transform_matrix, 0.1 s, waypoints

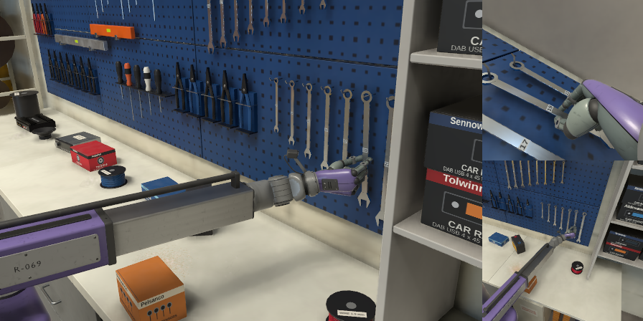R 220 991 1234, -5 97 24, 100 5 0, 0, tips 15 38 121, 16 63 122, 7 32 70, -8 28 65, -17 31 56. Camera 896 107 1646, -75 55 -35, 60 80 -3
matrix: 0.009 0.999 -0.045 0.220 -0.240 0.046 0.970 0.991 0.971 0.002 0.240 1.234; gripper: 0.000; thumb: 0.015 0.038 0.121; index: 0.016 0.063 0.122; middle: 0.007 0.032 0.070; ring: -0.008 0.028 0.065; little: -0.017 0.031 0.056

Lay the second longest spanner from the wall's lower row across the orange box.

matrix: 0.011 0.998 -0.054 0.220 -0.241 0.055 0.969 0.976 0.970 0.002 0.242 1.239; gripper: 0.001; thumb: 0.017 0.054 0.114; index: 0.018 0.046 0.117; ring: -0.008 0.029 0.063; little: -0.016 0.031 0.057
